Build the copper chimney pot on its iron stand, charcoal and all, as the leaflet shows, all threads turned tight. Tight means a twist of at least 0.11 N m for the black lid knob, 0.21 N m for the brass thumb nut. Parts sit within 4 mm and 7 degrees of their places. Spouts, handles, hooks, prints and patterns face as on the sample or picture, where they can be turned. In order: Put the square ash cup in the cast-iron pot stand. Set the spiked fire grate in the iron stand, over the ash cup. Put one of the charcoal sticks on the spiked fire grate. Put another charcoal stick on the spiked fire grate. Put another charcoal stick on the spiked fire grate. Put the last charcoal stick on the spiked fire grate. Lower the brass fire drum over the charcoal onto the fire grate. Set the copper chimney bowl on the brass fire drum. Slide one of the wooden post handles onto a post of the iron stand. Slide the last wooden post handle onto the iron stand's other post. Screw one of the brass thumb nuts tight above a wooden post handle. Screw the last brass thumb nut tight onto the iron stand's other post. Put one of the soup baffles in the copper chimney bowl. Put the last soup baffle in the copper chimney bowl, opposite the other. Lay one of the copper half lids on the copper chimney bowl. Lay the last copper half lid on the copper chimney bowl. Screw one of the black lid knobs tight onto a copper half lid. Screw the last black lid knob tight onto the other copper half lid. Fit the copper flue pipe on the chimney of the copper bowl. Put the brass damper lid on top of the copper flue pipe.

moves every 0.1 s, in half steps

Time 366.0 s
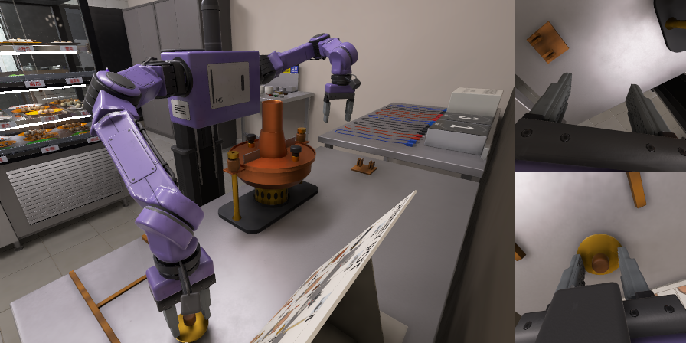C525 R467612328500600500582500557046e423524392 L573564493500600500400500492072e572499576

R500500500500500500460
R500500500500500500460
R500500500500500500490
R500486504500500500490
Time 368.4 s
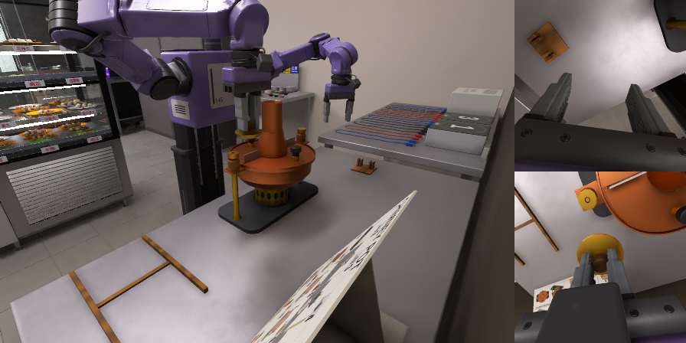C525 R494541400500600500582500557021e410488401 L573564493500600500400500492072e572498576

R541406605
R541410609e547436536
R541416611
R544426617
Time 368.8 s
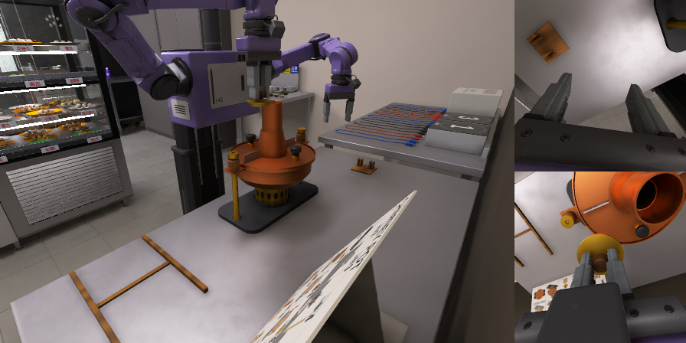C525 R501527417500600500582500557021e417477407 L573564493500600500400500492072e572499576

R546436621
R543450613
R536462595
R524476566
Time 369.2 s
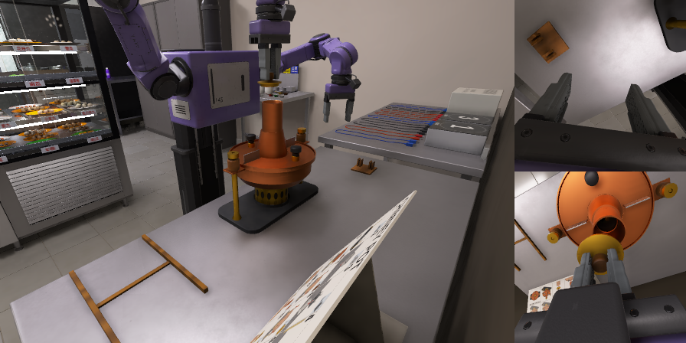C525 R508519435500600500582500557021e426468415 L573564493500600500400500492072e572499576

R513486535
hold
hold
hold
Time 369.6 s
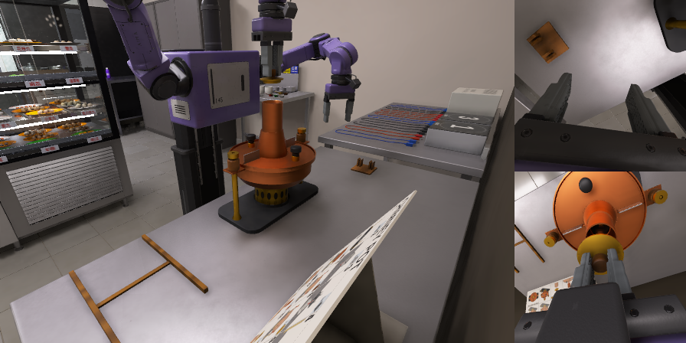C525 R509518437500600500582500557021e428466417 L573564493500600500400500492072e572499576

hold
R500516500
R500534500
R502550500
R502556500
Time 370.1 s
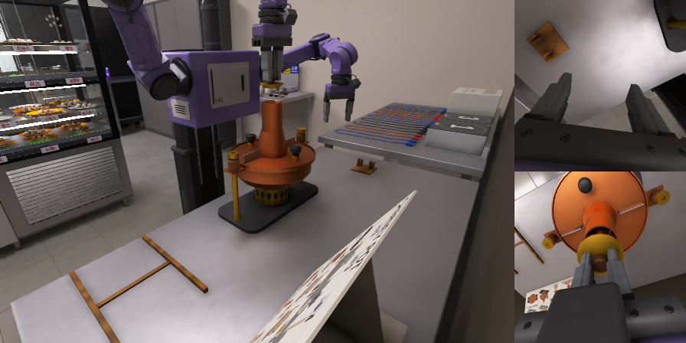C525 R509522437500600500582500557021e428468416 L573564493500600500400500492072e572499576

R502550500e506518481
R500542500
R500530500
R500522500
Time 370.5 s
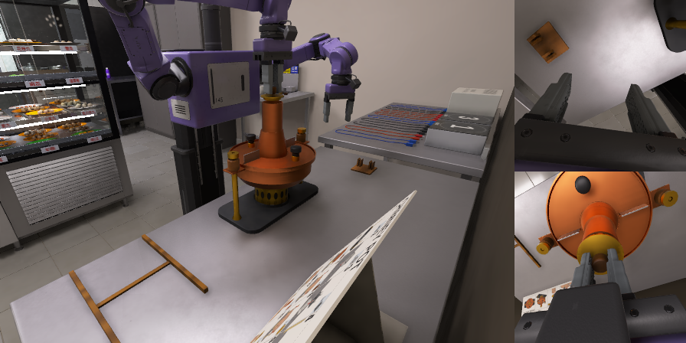C525 R510530437500600500582500557021e429470413 L573564493500600500400500492072e572499576

R498518500
R500516500
R500512500
hold
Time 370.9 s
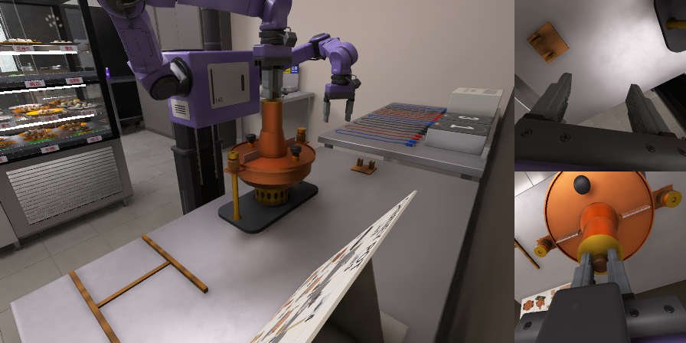C525 R510532437500600500582500557021e430471412 L573564493500600500400500492072e572499576

hold
hold
R498500500500500500513
hold
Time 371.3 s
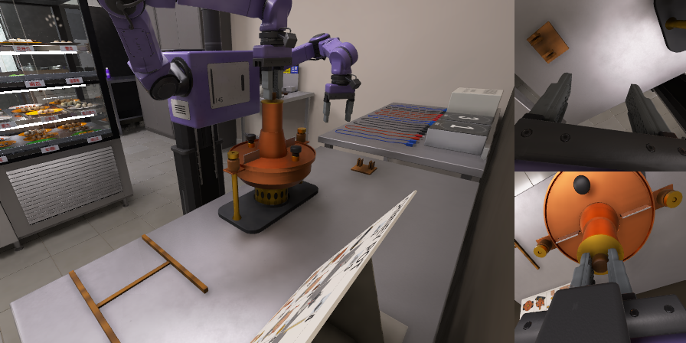C525 R510533437500600500582500557034e430471412 L573564493500600500400500492072e572499576

hold
R500500500
R500496500 L500500500500500500522
R500478500
R494456495
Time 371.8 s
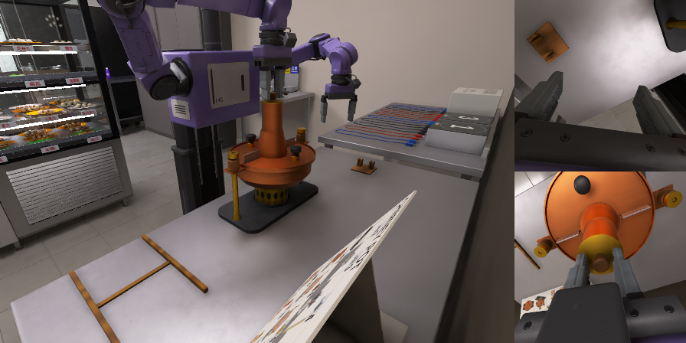C525 R509532437500600500582500557034e429471412 L573564493500600500400500492094e572499576

R474444474
R448446450
R426470426
R413496413500500500540e405546466
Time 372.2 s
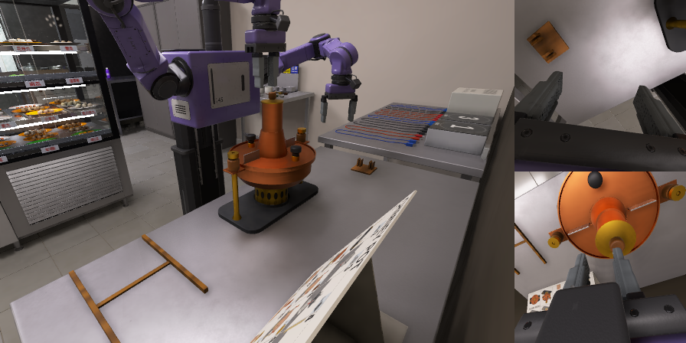C525 R503524431500600500582499557034e421471412 L573564493500600500400500492094e572499576

R408522407500500500540
R408540407500500502540
R408548409500500502520
R408552409
